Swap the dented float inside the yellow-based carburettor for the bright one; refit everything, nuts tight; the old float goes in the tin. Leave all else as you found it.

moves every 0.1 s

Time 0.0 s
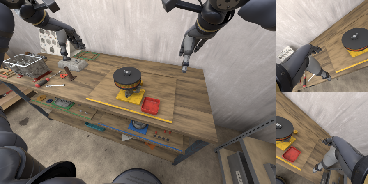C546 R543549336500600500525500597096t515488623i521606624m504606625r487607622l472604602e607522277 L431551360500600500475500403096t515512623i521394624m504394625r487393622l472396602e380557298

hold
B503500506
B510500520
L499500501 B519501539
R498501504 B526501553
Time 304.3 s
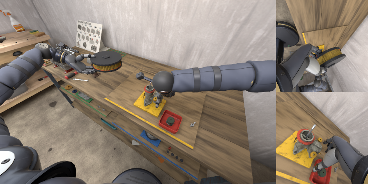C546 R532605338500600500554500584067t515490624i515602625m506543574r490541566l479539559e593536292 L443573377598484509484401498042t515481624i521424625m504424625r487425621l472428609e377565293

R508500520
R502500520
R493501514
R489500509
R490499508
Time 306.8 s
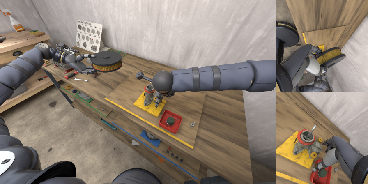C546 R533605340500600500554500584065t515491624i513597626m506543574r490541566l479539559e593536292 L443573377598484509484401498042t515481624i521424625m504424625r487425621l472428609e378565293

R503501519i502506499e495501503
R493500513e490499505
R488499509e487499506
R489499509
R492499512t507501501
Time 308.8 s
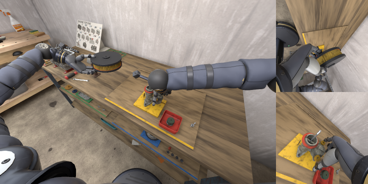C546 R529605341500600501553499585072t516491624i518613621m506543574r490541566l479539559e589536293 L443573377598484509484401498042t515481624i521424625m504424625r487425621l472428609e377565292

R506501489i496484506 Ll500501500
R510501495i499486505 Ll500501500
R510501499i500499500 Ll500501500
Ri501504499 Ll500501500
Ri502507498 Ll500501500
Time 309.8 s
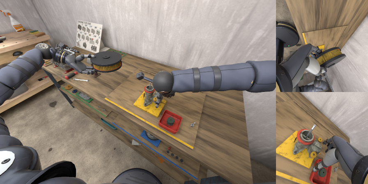C546 R532605338500600500554500584067t515491624i515602625m506543574r490541566l479539559e593536292 L443573377598484509484401498042t515481624i521424625m504424625r487425621l472428609e377565292

hold
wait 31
Lm501508499
hold
R504500507 Ll501501500
R508501517
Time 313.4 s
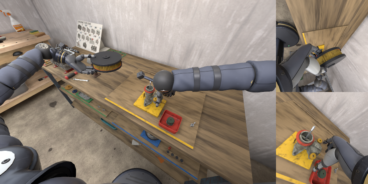C546 R533605340500600500554500584067t515491624i515603625m506543574r490541566l479539559e593536292 L443573377598484509484401498042t515481624i521424625m505424625r487425622l472428610e377565293

R504501519e496500502
R495500515 Ll500501500
R489499511
R489499509t501500500
R491499510t506501501
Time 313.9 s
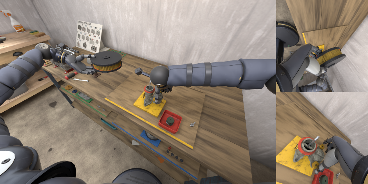C546 R530606347500600499553500585072t507486621i515603625m506543574r490541566l479539559e589537295 L443573377598484509484401498042t515481624i521424625m505424625r487425622l472428610e377565293

R493499513t510504502
R497499515t512507504
R500500514t512513505
R497501510t507516506
R489501503t502511503
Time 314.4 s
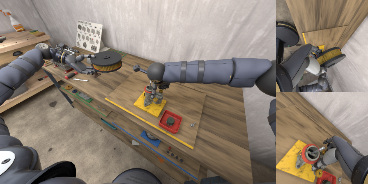C546 R528606352500600499554500584065t520493625i515603625m506543574r490541566l479539559e586538296 L443573377598484510484401498042t515481624i521424625m505424625r487425622l472428610e377565292

R485499491t497501500
R486498481t497498499e494495501
R495498480t496496499
R506499484
R511499488
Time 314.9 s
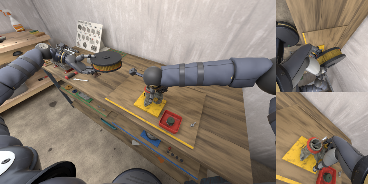C546 R525605345500600500554500584067t515491624i516603625m506543574r490541566l479539559e585537296 L443573377598484509484401498042t515481624i521424625m505424625r487425622l472428610e377565293

R511499490t500499500
R509500489
R507500486 Lt500478495
R505500484i497494502
R502501484i496489503 Lm500509498
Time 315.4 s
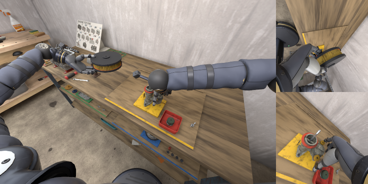C546 R529605340500600501554499584072t515491624i516612621m506543574r490541566l479539559e589536294 L443573377598484509484401498042t515481624i521424625m505424625r487425622l472428610e377565292

R504501488i496486505
R509501494i498486505 Ll499501500
R514501506i500494502e509499495
R514501517i501502500e505499497 Ll500501500
R506501520i502505499
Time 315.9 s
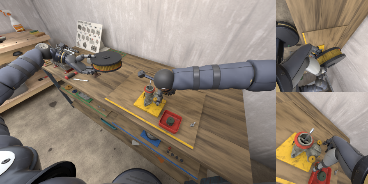C546 R534606343500600500554500584066t515491624i514599626m506543574r490541566l479539559e593536292 L443573377598484509484401498042t515481624i521424625m504424625r487425622l471428610e377565293

R495500515i501505499
R489499510
R489499509 Lt499478495
R491499510
R493499513t509504502
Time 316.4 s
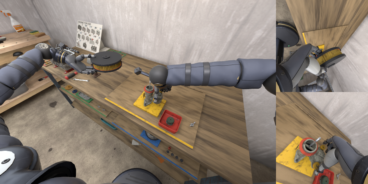C546 R530606348500600499553500585074t507483620i515602625m506543574r490541566l479539559e588537295 L443573377598484509484401498042t515481624i521424625m504424625r487425622l472428610e377565293

R497499515t511507504
R500500515t512512505
R497501510t507516506
R490501503t502512504
R485499491t497501500
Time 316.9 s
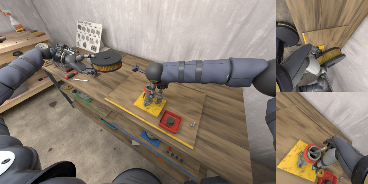C546 R526606352500600500554500584062t519495625i515602625m506543574r490541566l479539559e584538296 L443573377598484510484401498042t515481624i521424625m504424625r487425622l472428610e377565292

R486498481t495497499e493494501
R495498479t496496499
R506499484t498497499
R512499489
R511499490
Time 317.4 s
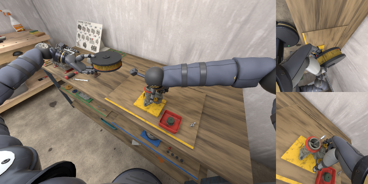C546 R526605344500600500553500585068t515491624i518603625m506543574r490541566l479539559e586536295 L443573377598484509484401498042t515481624i521424625m504424625r487425622l472428610e377565292

R509500488
R508500486i497499500
R506501484i496496501
R503501483i495491503 Lt498478494
R505501487i495487504
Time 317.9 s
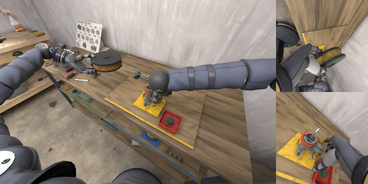C546 R529605339500600501554499584071t515490624i514609622m506543574r490541566l479539559e589536294 L443573377598484509484401498042t515481624i521424625m504424625r487425622l472428610e377565293

R509501493i497486504
R510501499i499493502
R507501500i501502500
Ri502504499
Ri502504499
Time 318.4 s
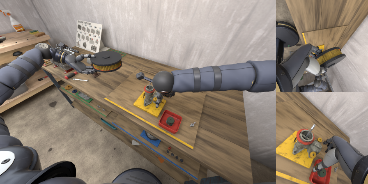C546 R532605338500600500554500584067t515490624i515600625m506543574r490541566l479539559e593536292 L443573377598484509484401498042t515481624i521424625m504424625r487425622l472428610e377565293

hold
hold
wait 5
Ll501501500
hold
hold
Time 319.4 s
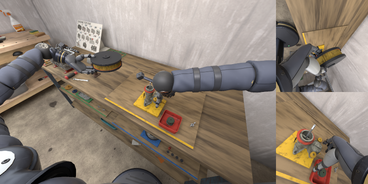C546 R532605338500600500554500584067t515490624i515601625m506543574r490541566l479539559e593536292 L443573377598484509484401498042t515481624i521424625m504424625r487425622l472428610e377565293

Ll500501500
Lt499478495
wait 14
Ll500501500
hold
hold
hold
hold
hold
hold
hold
hold
hold
R505500510
R508500520e500500500
R502501519 Lm500509497
R493500513
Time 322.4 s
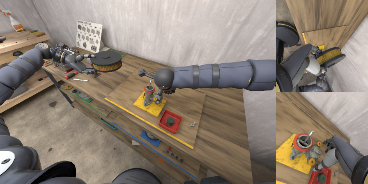C546 R534606344500600500554500584067t515490624i515601625m506543574r490541566l479539559e592536292 L443573377598484509484401498042t515481624i521424625m504424625r487425622l472428610e377565293

R489500509
R490499509 Lm500509498
R491499511t507502501
R494499514t510505502
R498499515t512509504
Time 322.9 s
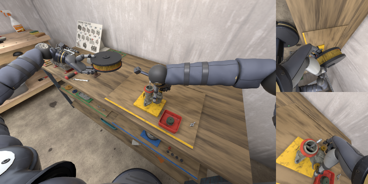C546 R529606349500600499553501585076t510481620i515601625m506543574r490541566l479539559e588538296 L443573377598484509484401498042t515481624i521424625m504424625r487425621l472428610e377565293

R501499514t510514505
R496501508t503514504
R487500500t499505501
R484498488t496498500e489495503
R488498479t496496499
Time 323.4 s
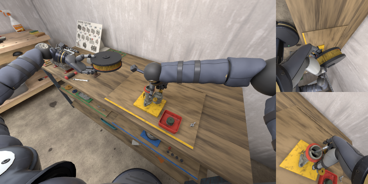C546 R525606352500600500554500584062t519495625i515601625m506543574r490541566l479539559e583538297 L443573377598484509484401498042t515481624i521424625m504424625r487425621l472428610e377565292

R499499480t497496499
R509499485
R512499489t499499500
R510499490
R508500488
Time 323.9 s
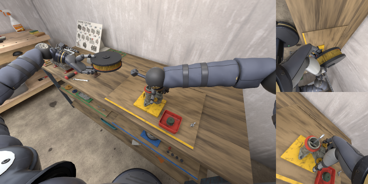C546 R527605343500600500553500585069t515490624i520605624m506543574r490541566l479539559e587536295 L443573377598484509484401498042t515481624i521424625m504424625r487425622l472428610e377565292

R508500485i496498500
R506500484
R503501484i494490503 Ll500501500
R506502488i495488504
R511502496i498489503
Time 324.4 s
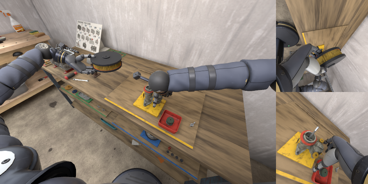C546 R529605338500600501554499584067t515490624i514601625m506543574r490541566l479539559e590536294 L443573377598484509484401498042t515481624i521424625m504424625r487425621l472428610e377565293

R514501510i500499500
R512501519i501504499e504500498
R503501519i502505499e496499502
R493500514
R488500509
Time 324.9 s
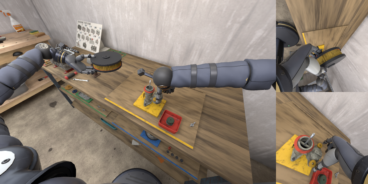C546 R533606345500600500554500584068t513490624i515602625m506543574r490541566l479539559e591536293 L443573377598484510484401498042t515481624i521424625m504424625r487425621l472428610e377565293

R489499508
R492499511t507502501
R494499514t510504502
R497499515t512509504
R499500514t512514506
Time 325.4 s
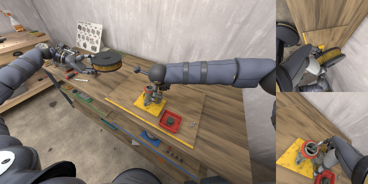C546 R529606350500600499553501585078t512480620i515603625m506543574r490541566l479539559e587538296 L443573377598484509484401498042t515481624i521424625m504424625r487425621l472428610e377565293

R495501509t506516505
R488500500t500507502
R485498488t496500500
R488498479t497497499e497495500
R498499480t497496499e504493497
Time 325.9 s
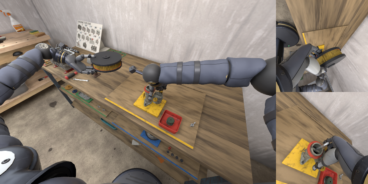C546 R524606350500600500554500584064t517494625i515603625m506543574r490541566l479539559e583537297 L443573377598484509484401498042t515481624i521424625m504424625r487425622l472428610e377565293

R508499485
R512499489
R511500491
R508500489
R507500485
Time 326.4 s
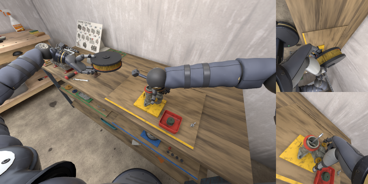C546 R528605342500600500553500585071t516491624i518609623m506543574r490541566l479539559e588536294 L443573377598484509484401498042t515481624i521424625m504424625r487425622l472428610e378565292

R503500484i496492502
R501500485i496488504
R505501490i498486505
R511501496i500488504
R511500500i501498501
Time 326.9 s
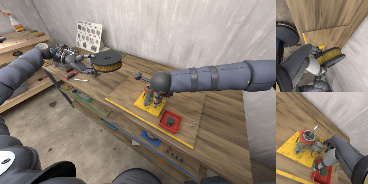C546 R530605338500600500554500584066t516491624i513600625m506543574r490541566l479539559e592536293 L443573377598484509484401498042t515481624i521424625m504424625r487425621l472428610e377565293

Ri501503499
Ri501505499 Lt498478494
Ri501504499
hold
hold
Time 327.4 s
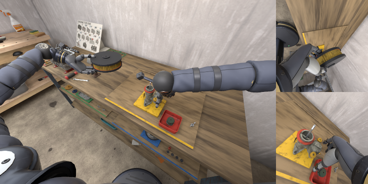C546 R532605338500600500554500584067t516491624i515602625m506543574r490541566l479539559e593536292 L443573377598484509484401498042t515481624i521424625m504424625r487425622l472428610e377565293

hold
hold
R500500499
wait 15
Lt499478495
hold
hold
hold
hold
hold
hold
hold
hold
hold
hold
hold
hold
hold
Lr500503500
hold
hold
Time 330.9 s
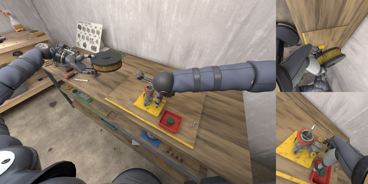C546 R532605338500600500554500584067t516491624i515603625m506543574r490541566l479539559e593536292 L443573377598484509484401498042t515481624i521424625m504424625r487425622l472428610e377565293

Lr501504499
R503500505
R507500515
R505501520e498500501 Lm501508498
R497500517
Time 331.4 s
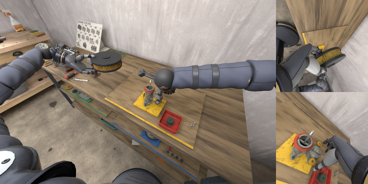C546 R534606344500600500554500584067t516491624i515603625m506543574r490541566l479539559e593536292 L443573377598484510484401498042t515481624i521424625m504424625r488425622l472428610e377565293

R490499511
R489499508
R490499510 Lr500503499
R492499513t509503502
R496499515t511507503
